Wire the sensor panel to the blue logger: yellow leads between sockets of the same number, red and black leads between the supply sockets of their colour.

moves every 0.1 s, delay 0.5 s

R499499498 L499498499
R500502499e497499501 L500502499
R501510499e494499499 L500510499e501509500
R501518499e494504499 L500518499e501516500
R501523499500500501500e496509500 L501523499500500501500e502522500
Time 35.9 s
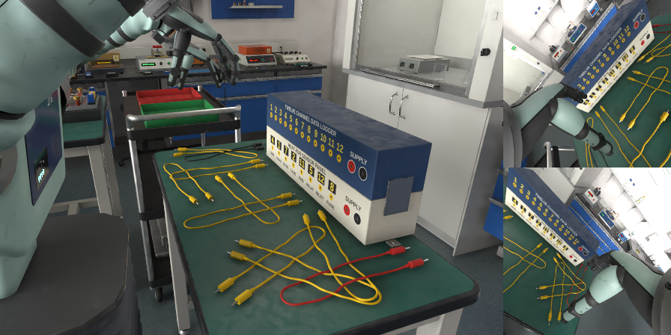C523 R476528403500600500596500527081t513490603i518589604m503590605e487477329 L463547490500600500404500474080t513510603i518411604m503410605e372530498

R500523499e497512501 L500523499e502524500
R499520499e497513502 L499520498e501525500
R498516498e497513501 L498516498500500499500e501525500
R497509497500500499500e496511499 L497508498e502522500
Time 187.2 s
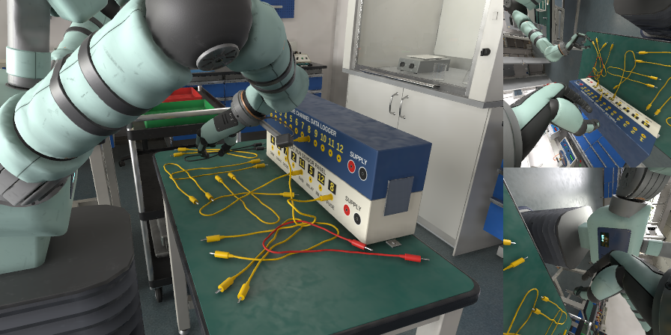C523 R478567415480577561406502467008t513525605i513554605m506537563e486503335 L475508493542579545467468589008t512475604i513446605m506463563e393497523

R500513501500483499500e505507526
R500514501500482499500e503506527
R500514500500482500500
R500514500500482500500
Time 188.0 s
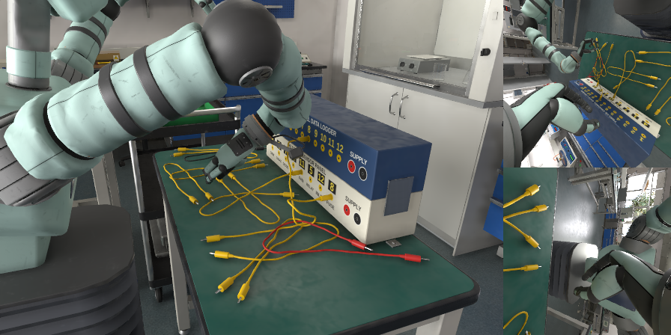C523 R478580415451576541437502422008t513525605i513554605m506537563e493511356 L475508493542579545467468589008t512475604i513446605m506463563e393497523

R499514501500482500500
R500513501500482499500
R500513500500482499500
R499514500500482500500
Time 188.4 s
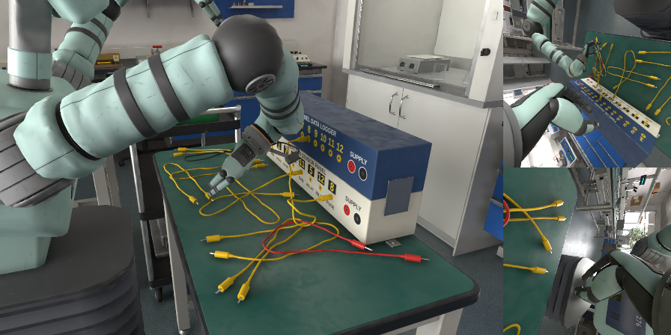C523 R478587416441576527461502408008t513525605i513554605m506537563e494515366 L475508494542579545467468589008t512475604i513446605m506463563e393498523

R499514500501483500500
R499512500501484499500e492503520
R499511500500486499500
R499508500500489500500
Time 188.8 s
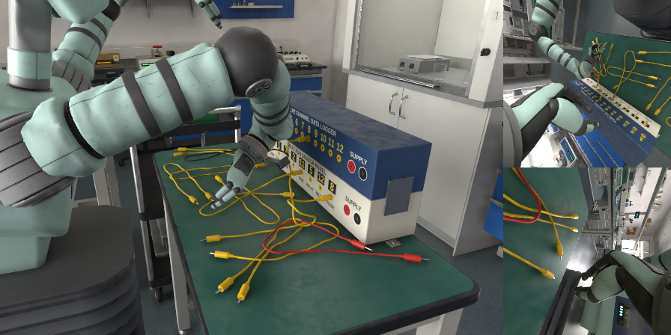C523 R479594416436576509488502401008t513525605i513554605m506537563e493518376 L475509494542579544467468589008t512475604i513446605m506463563e393498523

R499504500500493500500
R499501499
hold
R499499498501500500500
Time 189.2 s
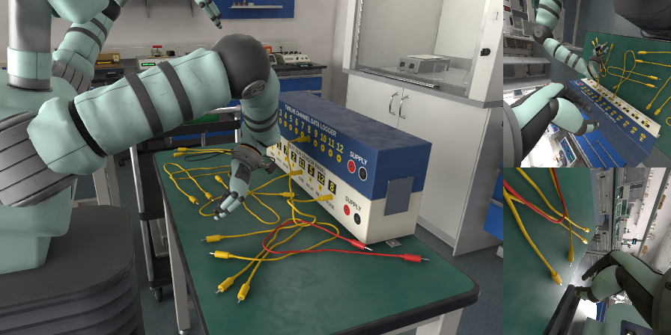C523 R479600416436576493514502401008t513525605i513554605m506537563e491520385 L475508494542579544467468589008t512475604i513446605m506463563e393497523

hold
hold
R499503499
R499508499
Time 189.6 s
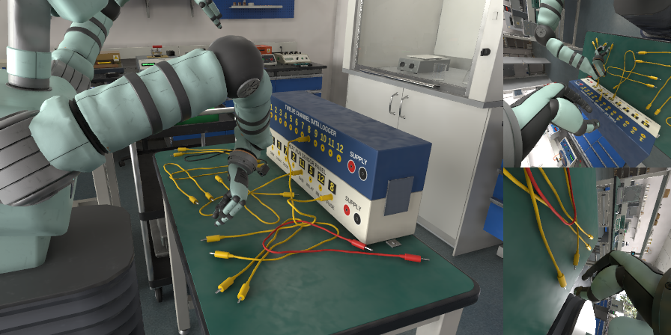C523 R478603416437576485526502403008t513525605i513554605m506537563e489521389 L475509494542579544467468589008t512475604i513446605m506463563e393497523

R499514499500499499500
R499518499
R499517499
R499514499
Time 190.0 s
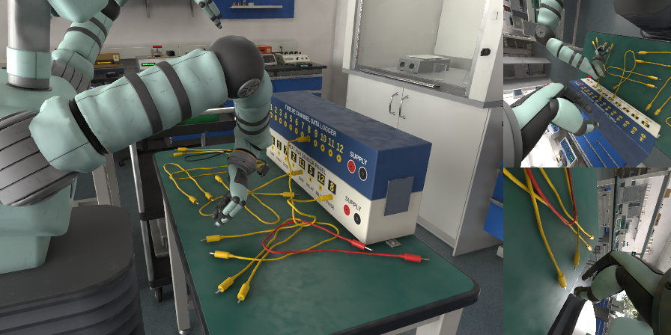C523 R478603416437576485526502403008t513525605i513554605m506537563e489521389 L475508494542579544467468589008t512475604i513446605m506463563e393497523

R499509499
R499505499
hold
hold
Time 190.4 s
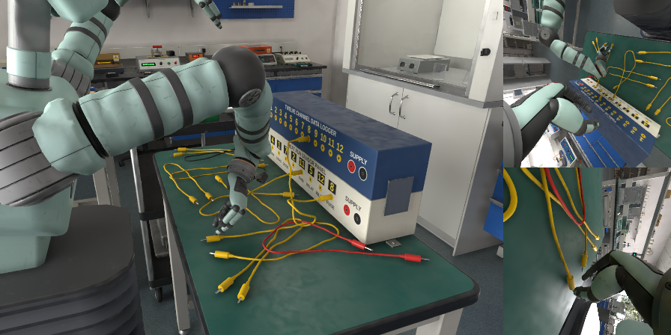C523 R478609416438577484526502404008t513525605i513554605m506537563e490526391 L475509494542579544467468589008t512475604i513446605m506463563e393497523

hold
Rt500504500i501497500
Rt500506500i501494500
Rt500506500
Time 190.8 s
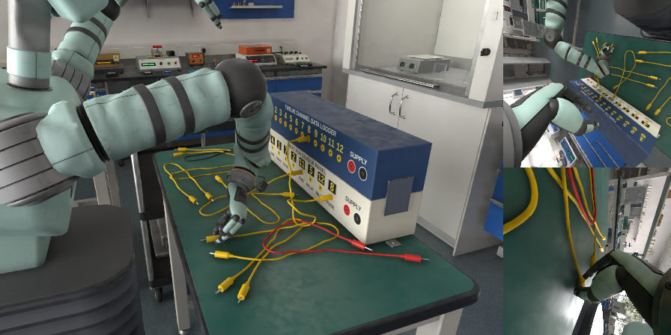C523 R478614416438577484526502404008t513525605i513554605m506537563e490530392 L475508494542579544467468589008t512475604i513446605m506463563e393497523

Rt500506500i501493500
R499501499t500502499i501495499
Rt501507497i502490496m500500498
Rt502513495i503484494m500500497
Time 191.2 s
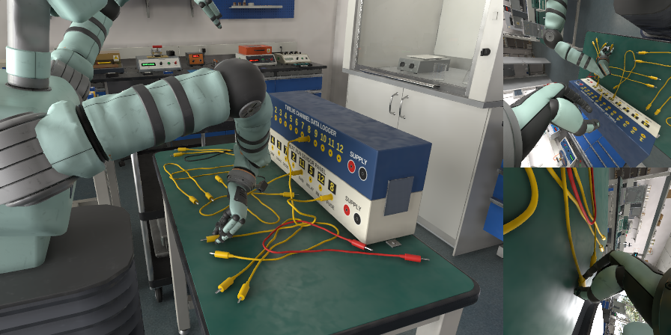C523 R478614416438577484526502404008t513525605i513554606m506537563e490530392 L475509494542579544467468589008t512475604i513446605m506463563e393497523

Rt502516494i504480492
Rm500500497
Rt501514495m500500497
hold
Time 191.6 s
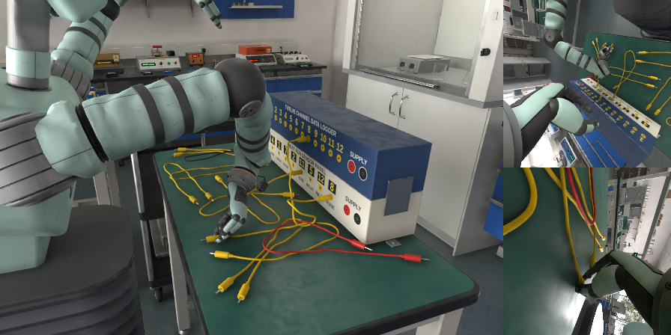C523 R478614416438577484526502404002t513530605i513552607m506537563e490530392 L475508494542579544467468589008t512475604i513446605m506463563e393497523

Rm500500497
hold
hold
R501500500m500500498
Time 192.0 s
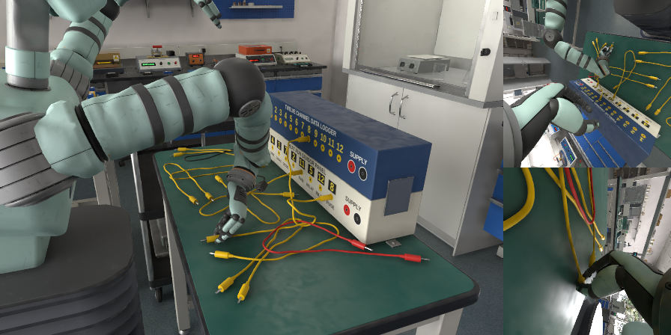C523 R478613416438577484526501404000t513532604i516552606m506537560e490529392 L474508493542579544467468589008t512475604i513446605m506463563e393497523

R501495500
R500487500501500500500
R498478499501501500500t504513495i497486494m500501498
R498475499501504500500t505508498i496491497
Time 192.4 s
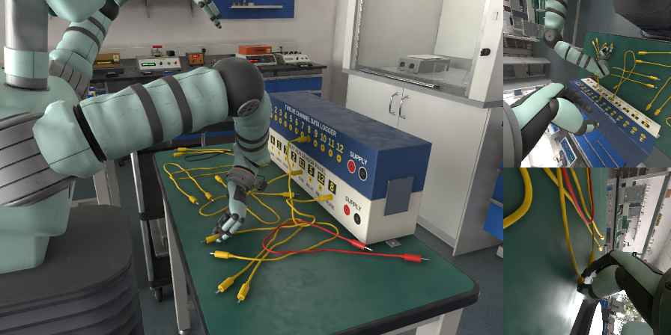C523 R478613416438576484526501403000t511532604i517551606m506537556e490530392 L475508493542579544467468589008t512475604i513446605m506463563e393497523

R498476499500507500500t505507498i497492497
R498479500499511500500t504507498
R499483502499515500500t502509497
R499485503500517501500t501508497
